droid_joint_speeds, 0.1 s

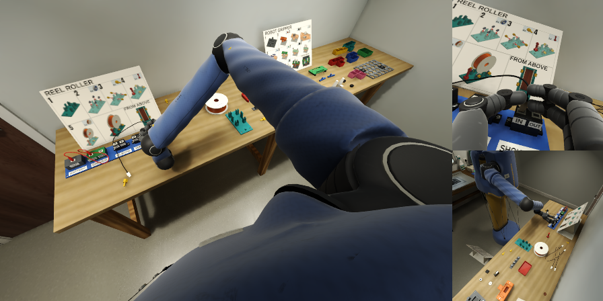R joints 85 14 -126 107 -61 -101 -98, 833 -1 929, 100 1 -9, 3 -97 22, 0, tips 0 -13 159, 15 8 159, -15 10 161. Torso joints 755. Base. Camera 120 -40 1559, 50 -29 -82, -50 -87 0

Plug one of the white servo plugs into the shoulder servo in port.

[-0.02, 0.00, 0.00, 0.00, 0.00, -0.03, 0.00, 1.00, 0.000, 0.000, 0.000, 0.000, 0.000, 0.000, 0.000, 0.000, 0.000, 0.000, 0.000, 0.000, 0.00]
